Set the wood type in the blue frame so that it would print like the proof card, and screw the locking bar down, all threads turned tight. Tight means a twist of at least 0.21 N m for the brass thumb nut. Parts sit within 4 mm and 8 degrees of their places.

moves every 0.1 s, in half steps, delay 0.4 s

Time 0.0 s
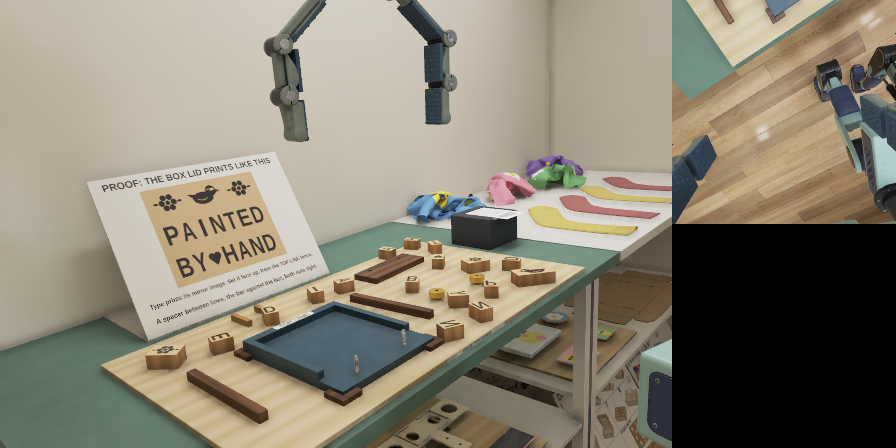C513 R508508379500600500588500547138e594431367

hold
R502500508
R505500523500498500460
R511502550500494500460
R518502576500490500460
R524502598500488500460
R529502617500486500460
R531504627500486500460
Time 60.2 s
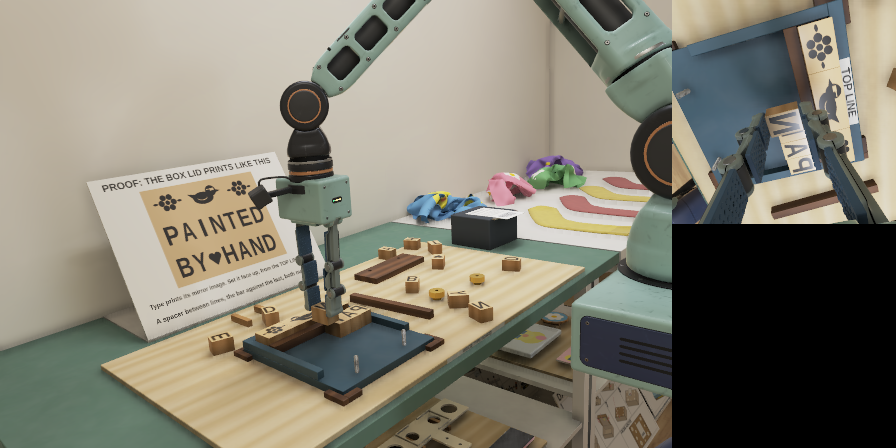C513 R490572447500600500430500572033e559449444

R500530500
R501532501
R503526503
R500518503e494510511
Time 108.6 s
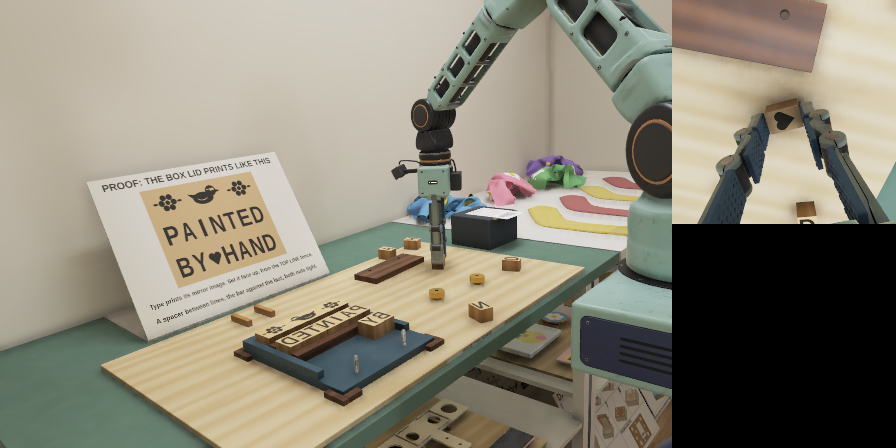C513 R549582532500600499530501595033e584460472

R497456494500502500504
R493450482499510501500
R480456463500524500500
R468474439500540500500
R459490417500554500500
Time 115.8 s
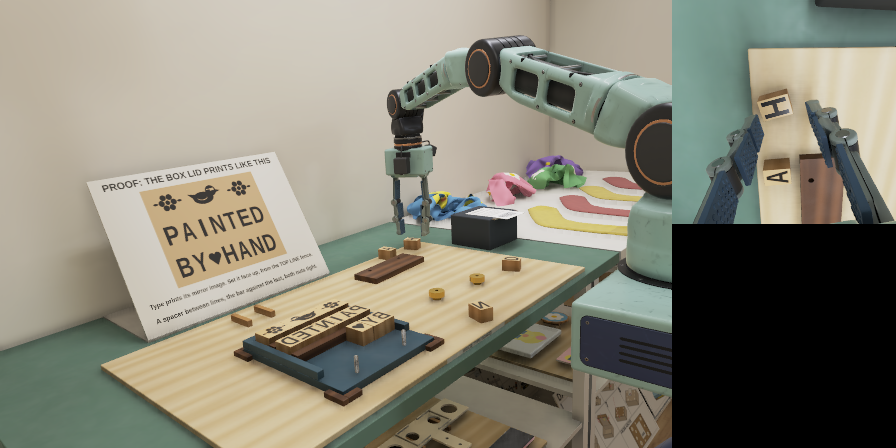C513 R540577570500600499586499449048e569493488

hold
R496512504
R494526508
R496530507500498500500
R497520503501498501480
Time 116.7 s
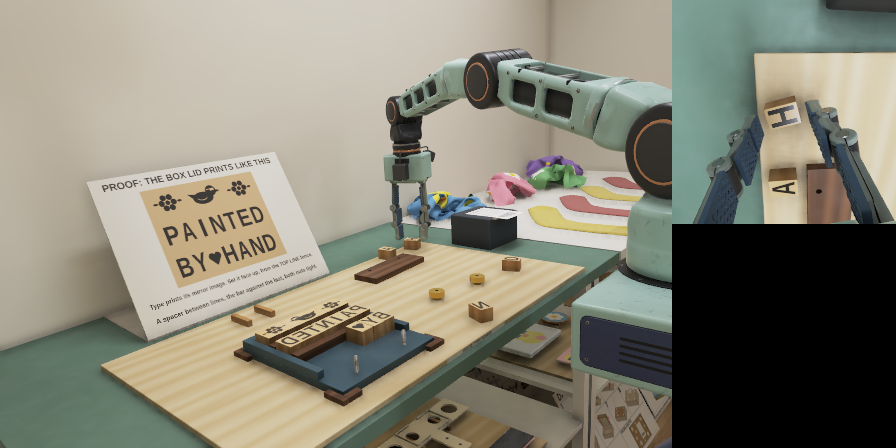C513 R540581571500600499586499449048e568498490

hold
R500496500500500500493
R500478500
R499460499500500500504
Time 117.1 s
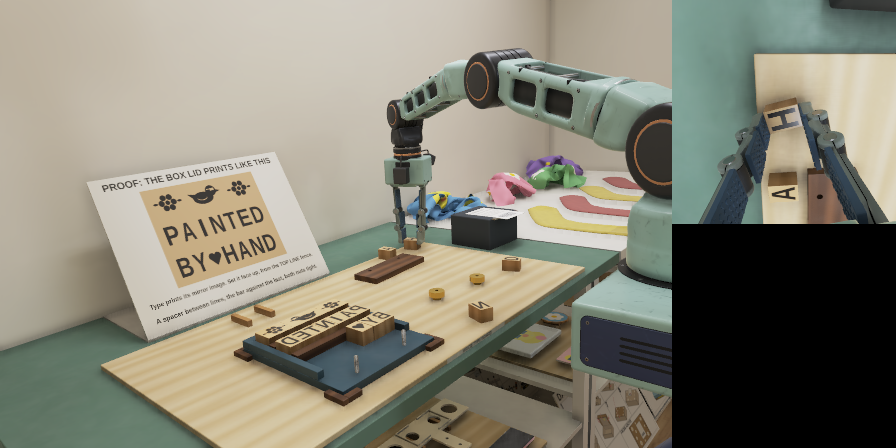C513 R540582571500600500586500449033e568498490

R496450484
R489454466499502499500
R480468438499504499500
R473486411499506499500
R463492384500506500500e494392429
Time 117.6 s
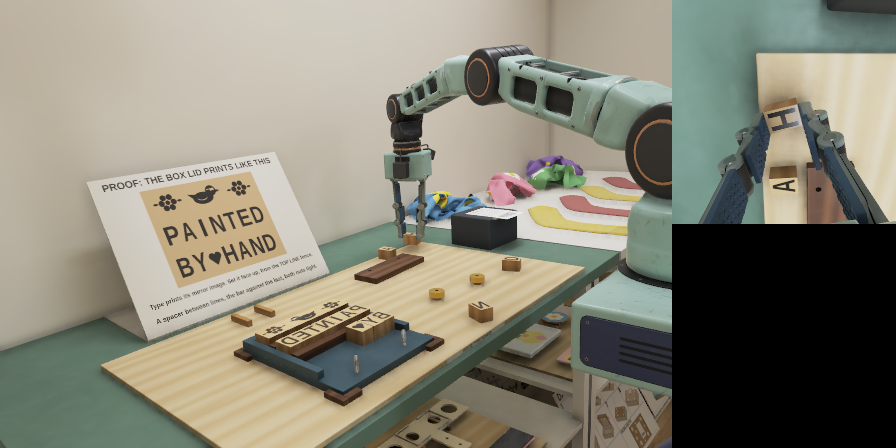C513 R539576571500600500586500449033e568493488

R461494370500506500500
R461496361497508500500
R461498361496508499500
R461500361497508500500
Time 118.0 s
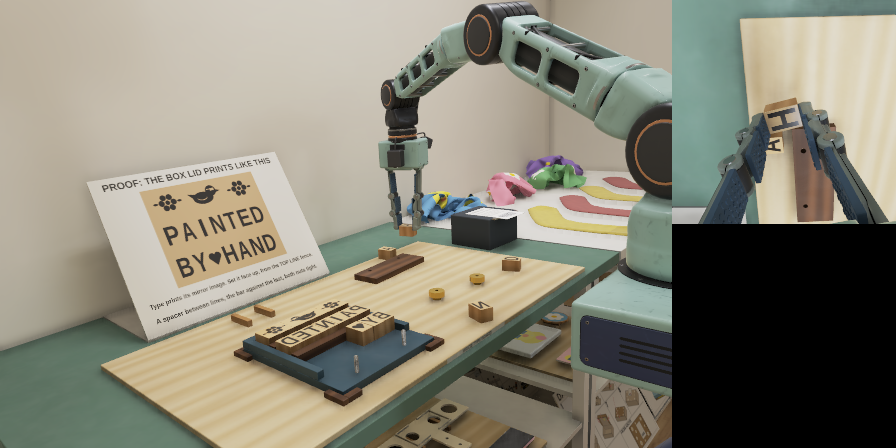C513 R534571556500600501584500446033e566472476

R459500363497508500500
R459500366497508500500
R458500364499508499500
R459500363499508499500
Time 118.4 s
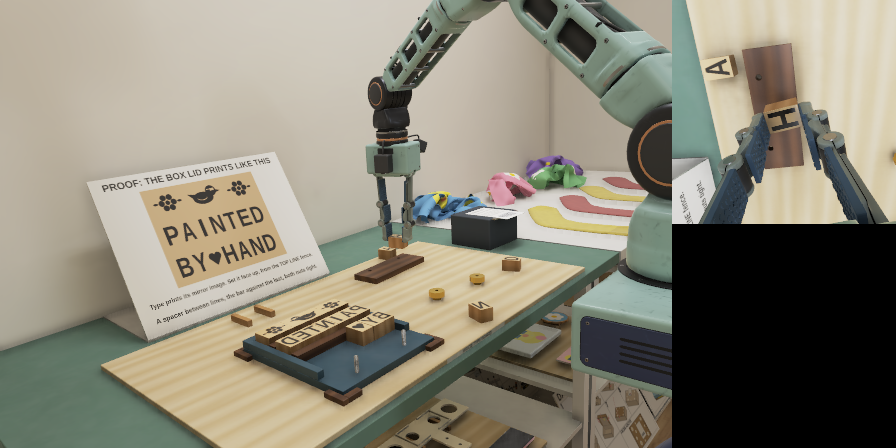C513 R525570526500600501581501442033e564455458

R459500366497508500500
R459502363497506500500
R459502363497506500500
R459502366497508500500
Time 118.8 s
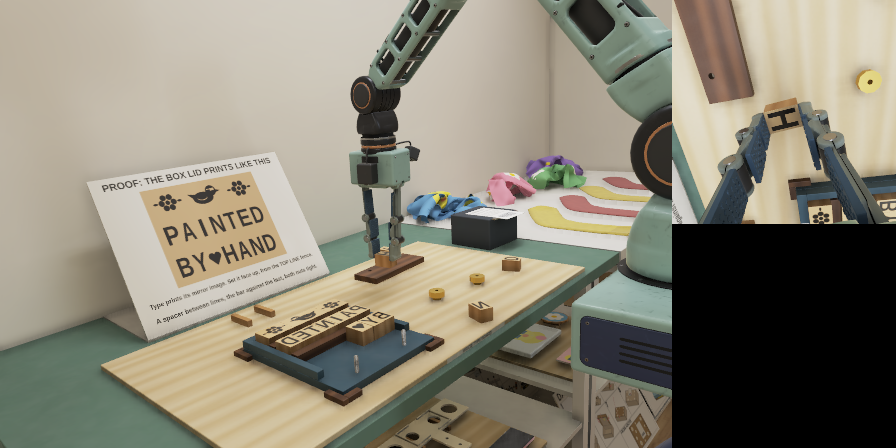C513 R516570497500600501577501437033e563446442

R461504367497508500500
R465504380500506500500
R470504400500506500500
R477504426
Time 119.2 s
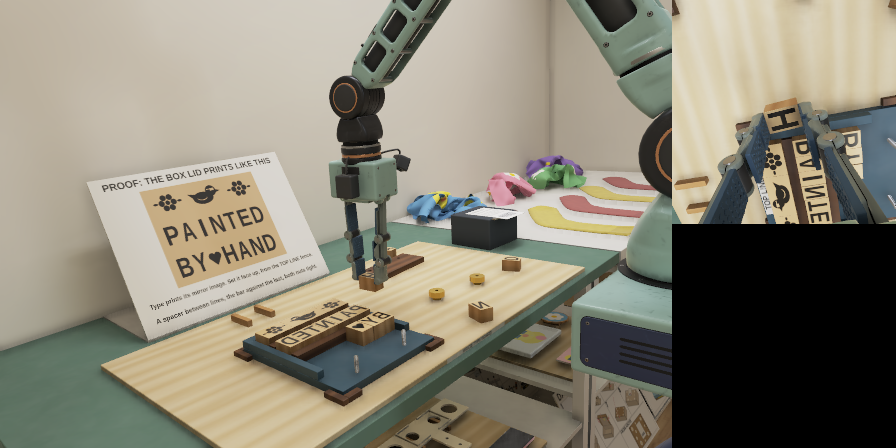C513 R507570467500600500574500432033e561442429

R485504453497502500500
R493502479
hold
R500500500
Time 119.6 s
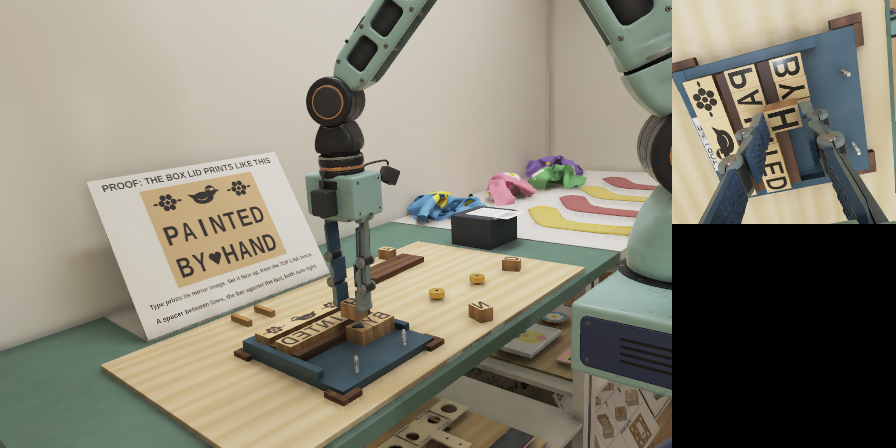C513 R499571443500600501570500429033e559441420

hold
R500502500
R499516501
R499528501e484510513
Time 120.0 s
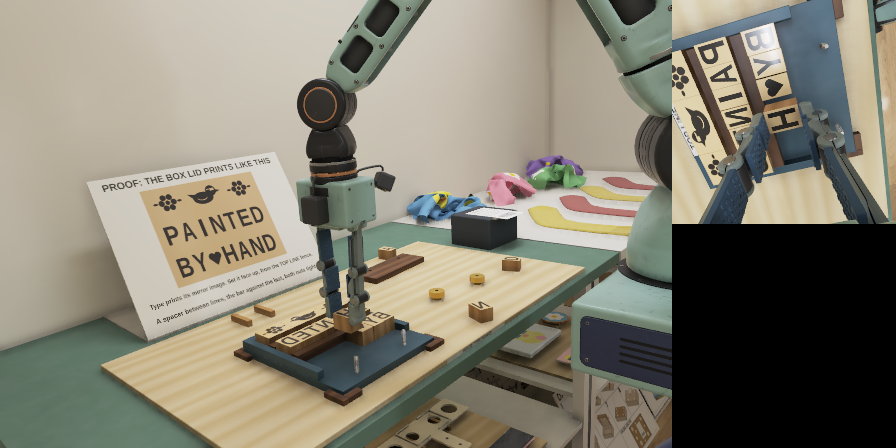C513 R498572438500600500570499428033e559442420

R500530503
R500524503
R500518503
R500514506
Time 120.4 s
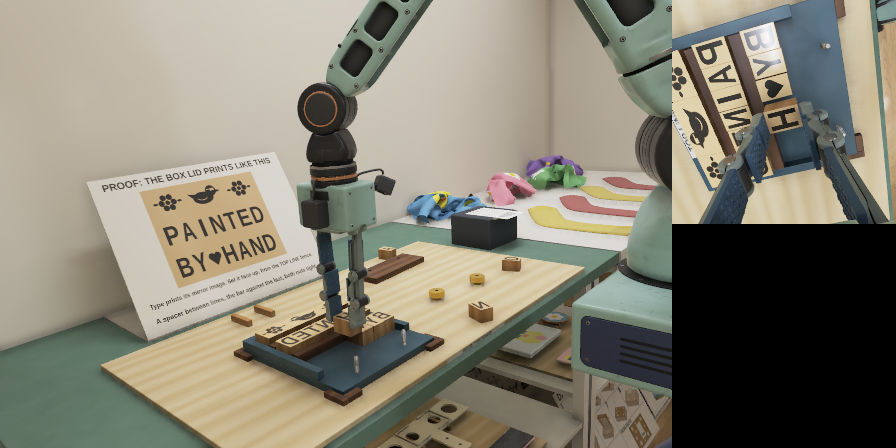C513 R498574438501600500570499429033e558442420

R500508506
hold
hold
hold
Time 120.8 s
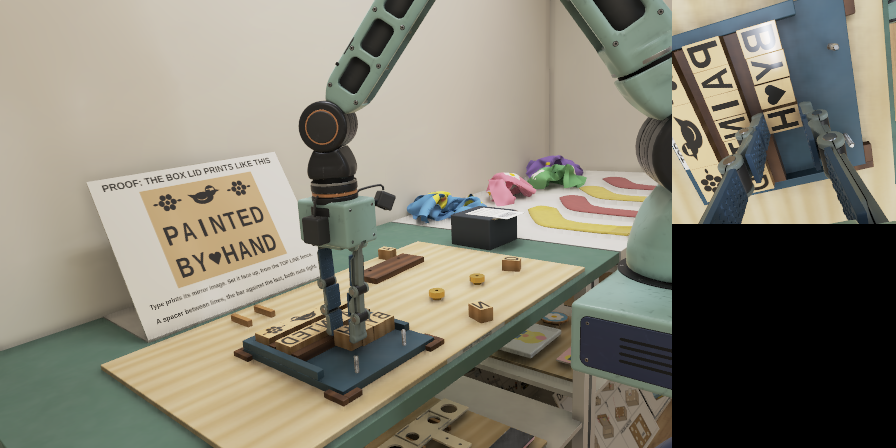C513 R498579439501600500570499429033e554445422

R500502500500500500510
R500502500500500500504
hold
hold
R500490500
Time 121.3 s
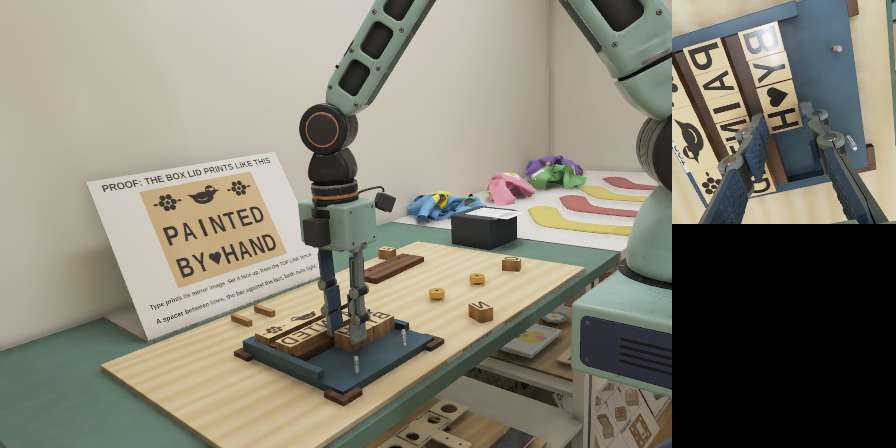C513 R498579440500600500570500428033e554445422

R500472500
R503466508
R506476523
R510486547500500500511
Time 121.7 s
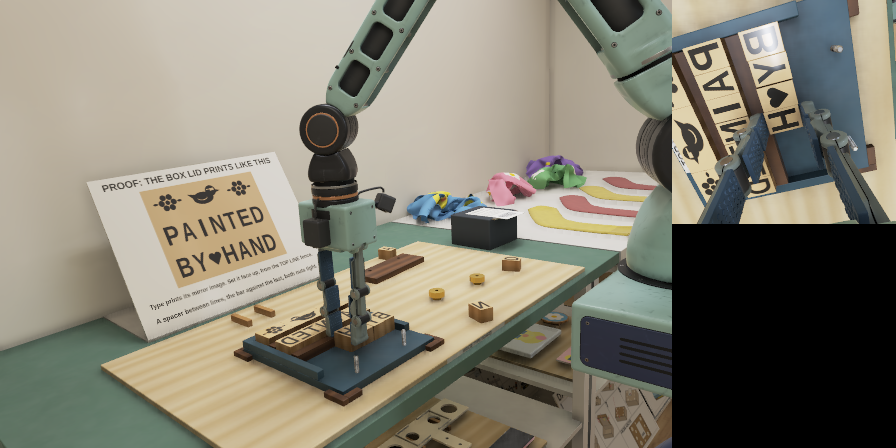C513 R498579440500600500570500428037e554445422

R514494574
R521498600500498500500
R525500619
R529500632500498500500
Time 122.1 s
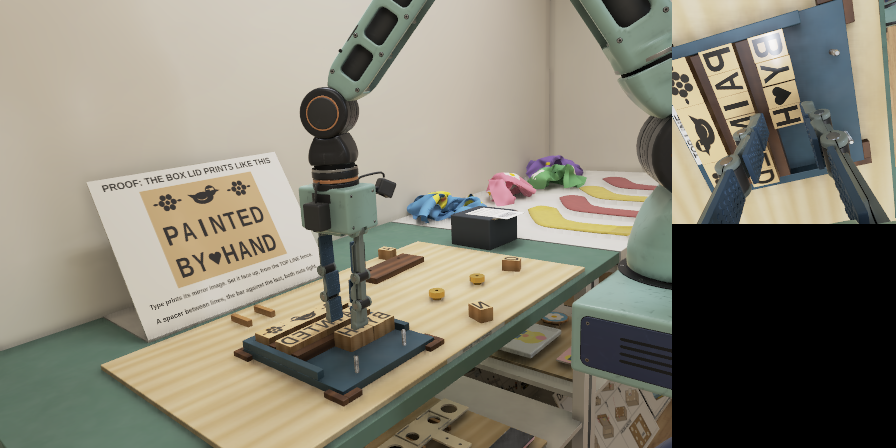C513 R499574443500600500570500429037e558442423

R530500632500496500500
R530500632
R530502634503498500500
R528504633503498500500
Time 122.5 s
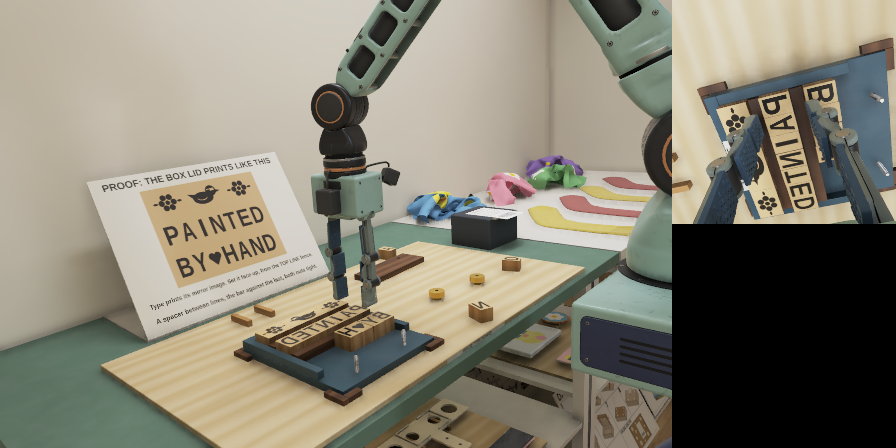C513 R504573466500600499571500429048e559445433

R527502632
R527504629501498501500
R529504632501496501500e507548575
R528506630e510554575
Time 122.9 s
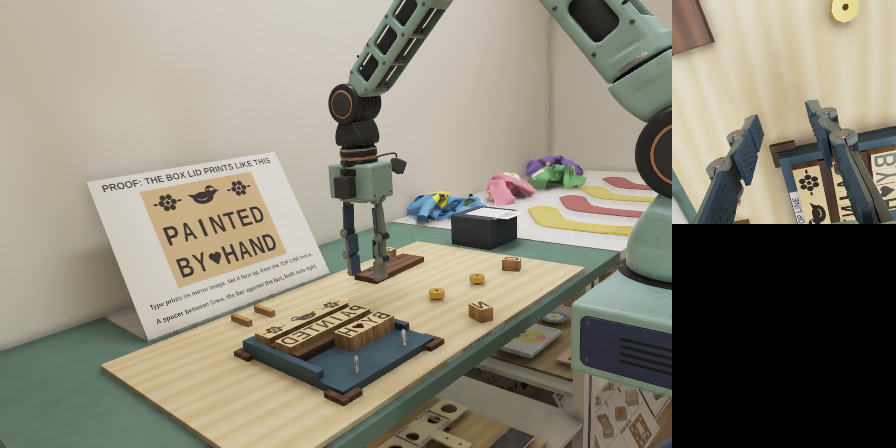C513 R510573495500600499572499431048e559451447

R528506630503498500500
R527506620503498500500
R525506608503498500500
R518506583
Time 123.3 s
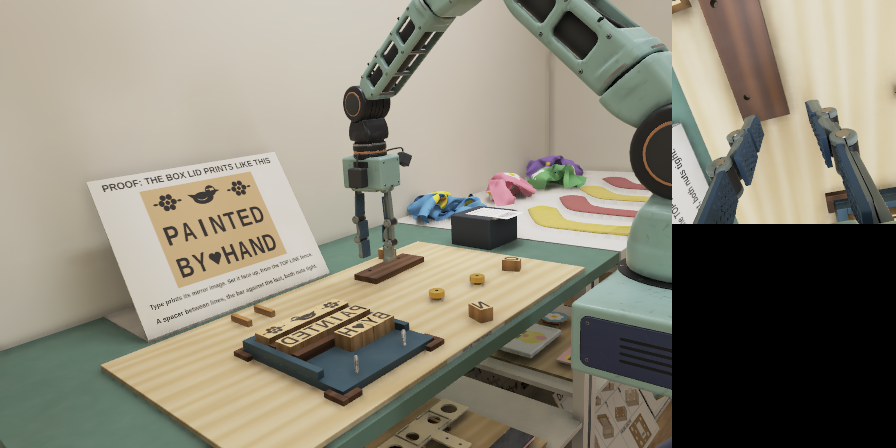C513 R517574523500600499574499433048e560462463

R511506559
R506504531
hold
R500500503
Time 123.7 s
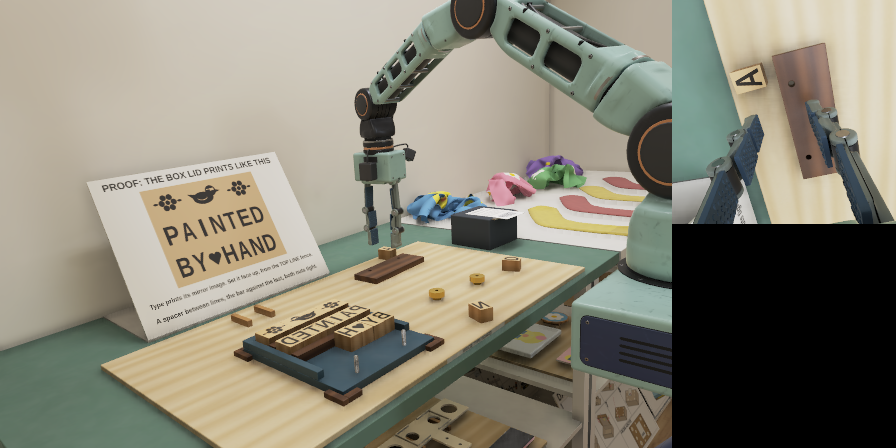C513 R522575546500600499575499434048e560473474

hold
R499500501500498500500
hold
R500500500500500500500
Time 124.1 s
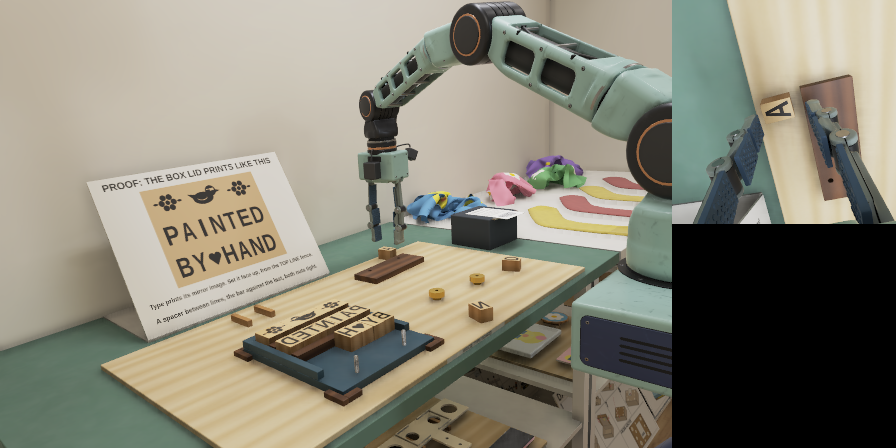C513 R524576554500600500575500434048e561480479

R499508501
R494522506
R493530507
R496528504
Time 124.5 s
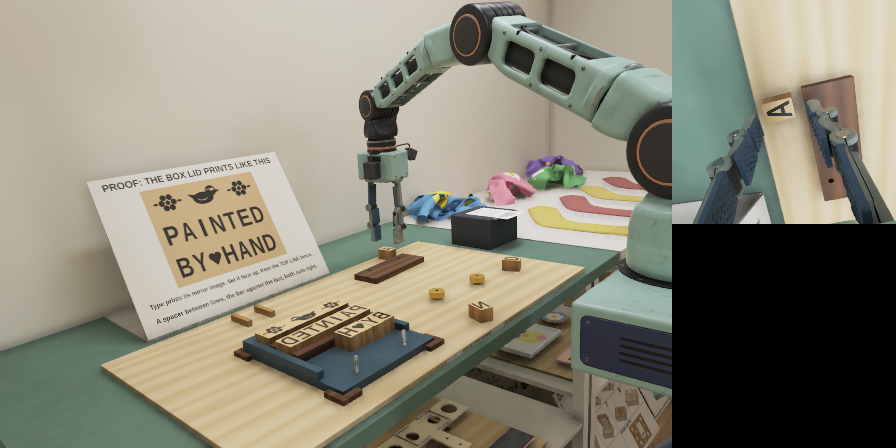C513 R524576554500600500576500435048e561481479

R500518500500500500480
hold
hold
hold
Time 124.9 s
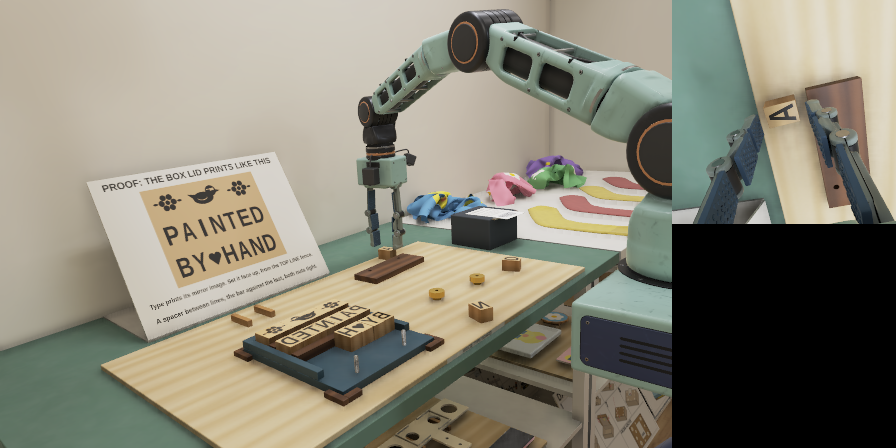C513 R523580555500600500575500434048e560484480

hold
hold
R500488500500500500493
R500468500
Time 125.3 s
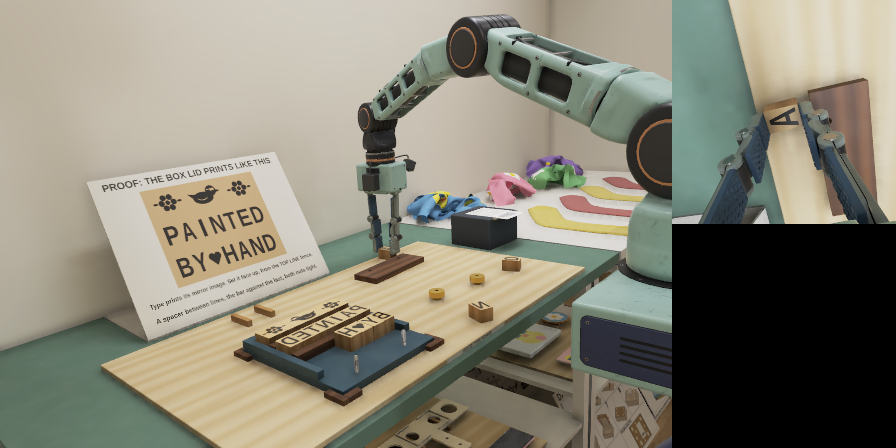C513 R523582555500600500575500434033e560485481

R499452493500500500504
R494450480
R489460458
R483478429500502500500
R476492405
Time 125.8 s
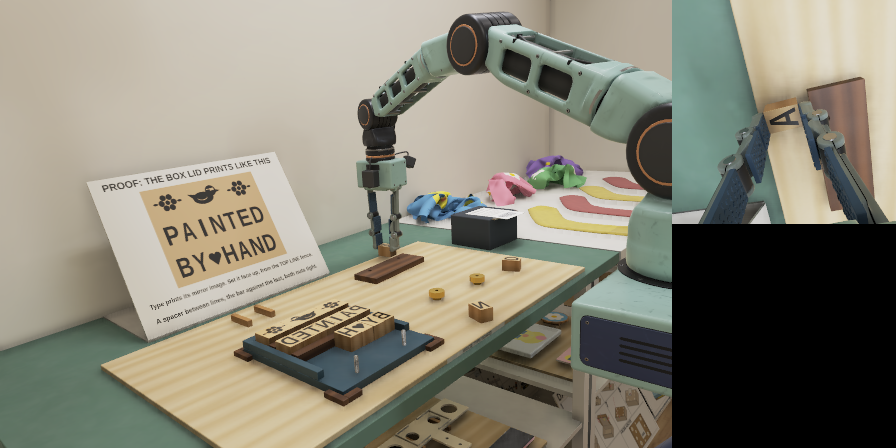C513 R523579555500600500575500434033e560483480

R475494390
R473496380499502499500
R470496377497504500500
R470498377
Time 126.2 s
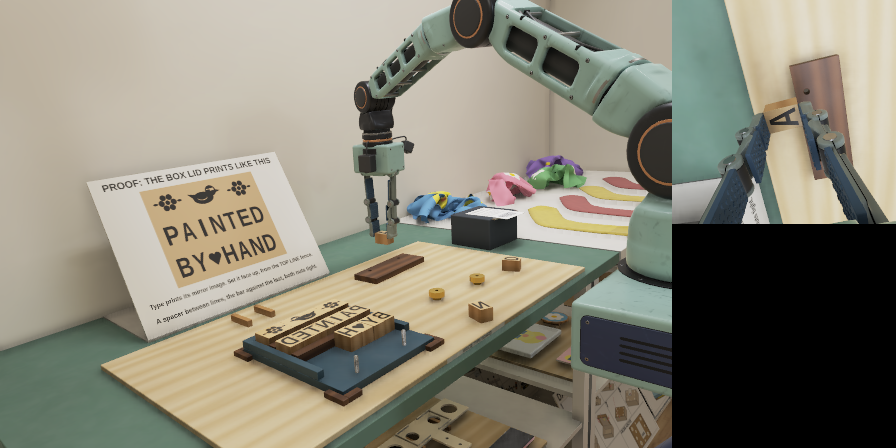C513 R520571543500600500575500434033e560468469

R470498377497502500500e504456439
R470498374499502499500e504462439
R470498377499502499500
R470500377499502499500
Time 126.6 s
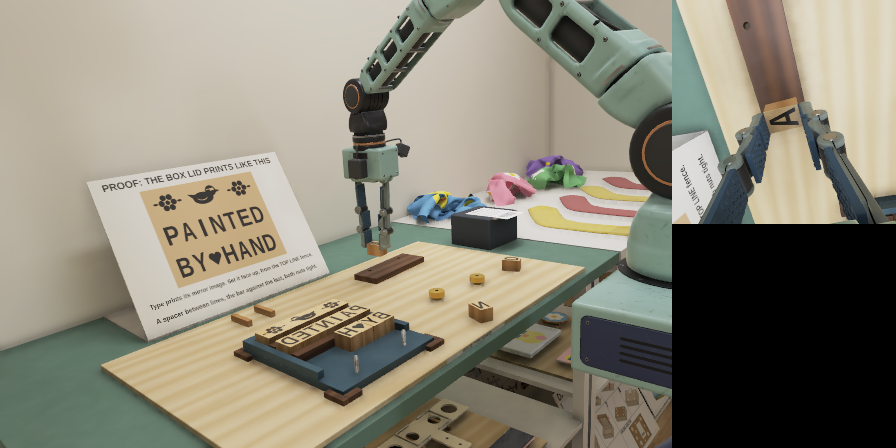C513 R514570518500600500574501432033e559455454

R470500377
R470500377499502501500
R472502376497504500500
R472502376
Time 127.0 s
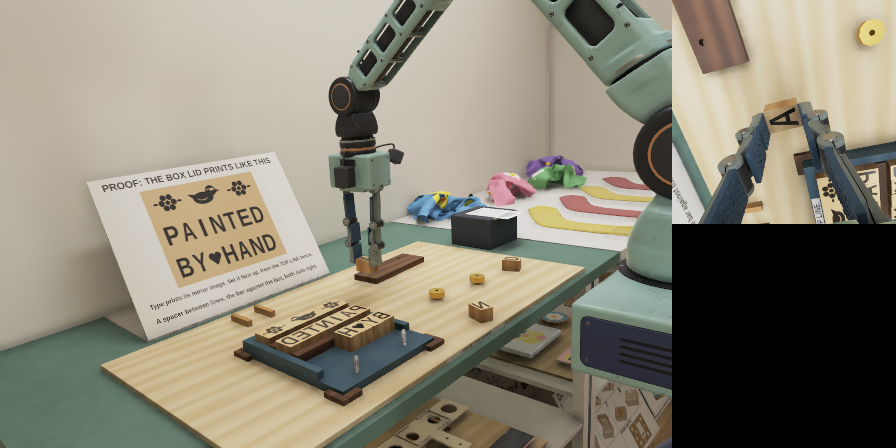C513 R508570494500600501573500431033e559449444

R470504377
R472504384499502501500
R476504400
R483504421
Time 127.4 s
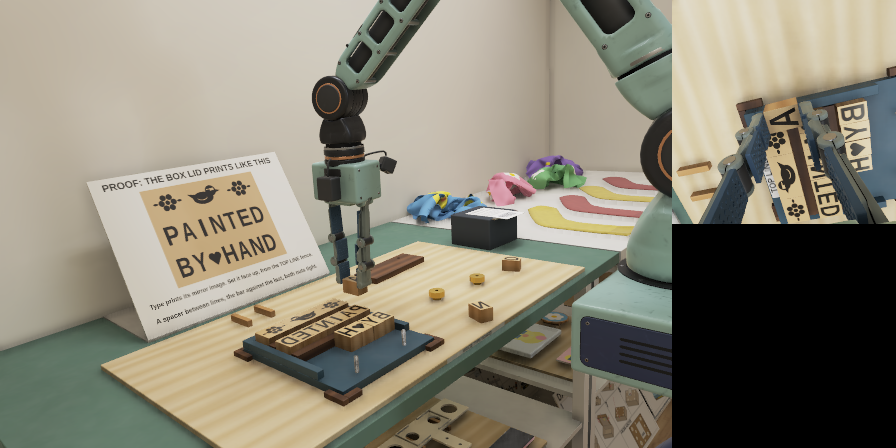C513 R501570467500600500571500430033e559444431

R487504445499502499500
R493504470
R497502489
R500500497499500501500
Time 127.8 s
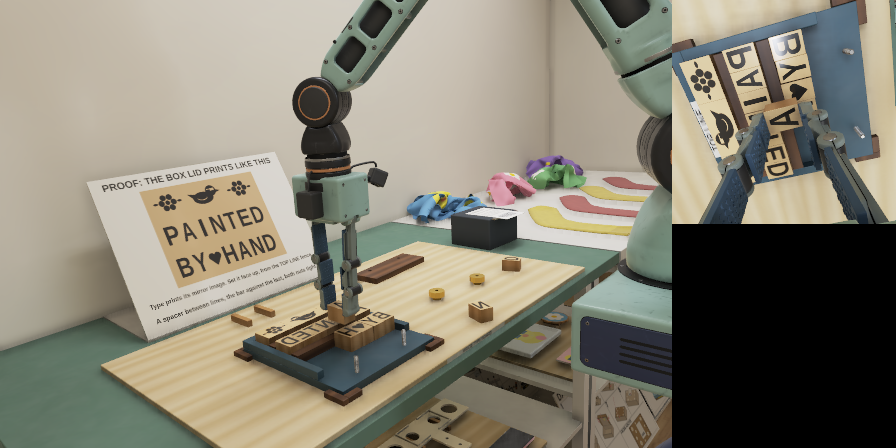C513 R495571440500600500570500429033e557443420

hold
hold
R499514501
R499530501500498500500
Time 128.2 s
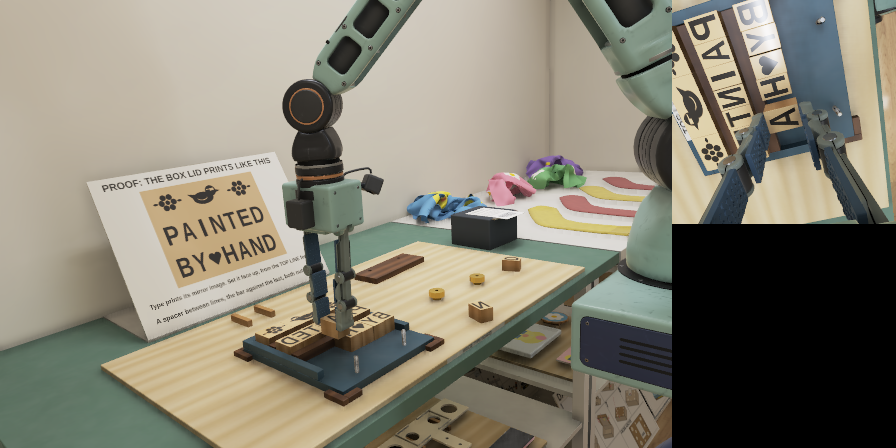C513 R493572434501600500570499428033e556443419

R500532503
R501526501
R501518504
R500514506
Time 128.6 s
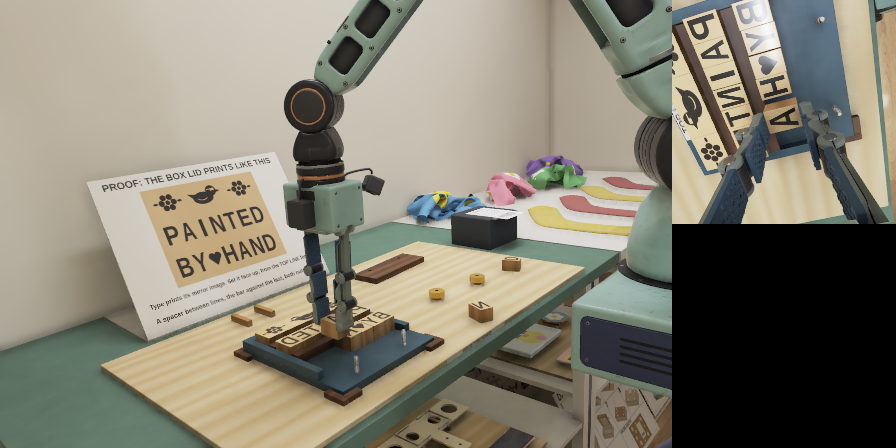C513 R493574434500600500570500428033e554444419

hold
hold
hold
R500500500500500500510
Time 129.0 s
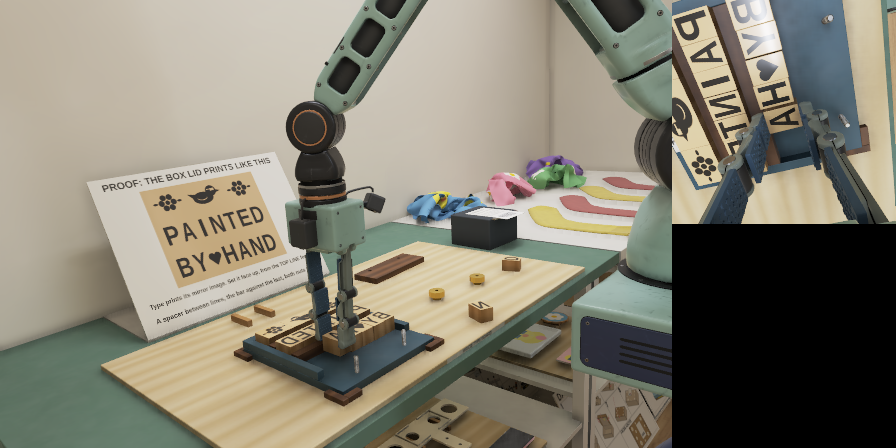C513 R494579435500600500570499429033e552445420

R500500500500500500504
hold
hold
R500498500
